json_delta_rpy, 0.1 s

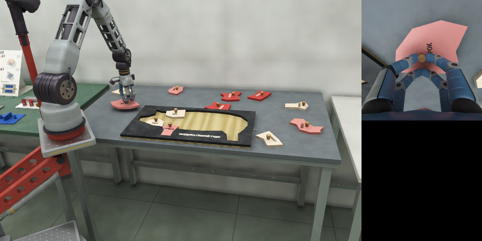R 632 322 51, 1 1 -100, -19 98 1, 11, tips 18 -13 146, 18 14 146, -18 5 145, -18 -5 145. Base. Camera 245 -1328 739, 35 82 -45, 91 -42 -6

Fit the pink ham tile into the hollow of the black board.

{"arm": {"position": {"x": -0.1, "y": -3.9, "z": 10.8}, "rotation": {"roll": -0.1, "pitch": 0.2, "yaw": -7.1}, "grip": 0.00}}
